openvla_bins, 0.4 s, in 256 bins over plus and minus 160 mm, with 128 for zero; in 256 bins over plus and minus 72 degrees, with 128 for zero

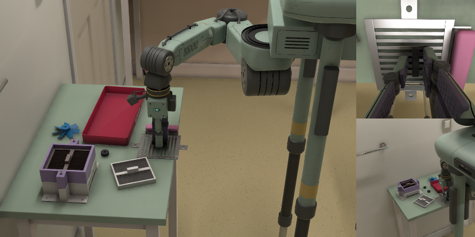R -52 55 1629, 1 84 54, 8 -54 84, 20. Base. Camera 1690, 0 -84 -54

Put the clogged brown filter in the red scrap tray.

117 106 104 128 140 136 43 128 128 128
